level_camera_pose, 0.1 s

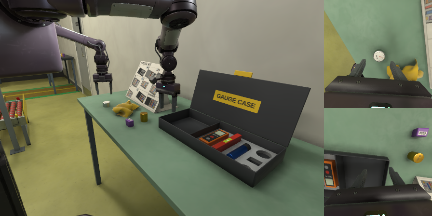R 28 295 777, 1 100 0, -74 1 67, 64. L -370 313 1096, -1 100 0, 99 1 16, 71. Base. Camera 1229, 0 36 93, 100 -1 0
R507574444501600500426501567064 L408578524499600500599501516071 B500500500

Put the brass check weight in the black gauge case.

R495572454500600501423500564064
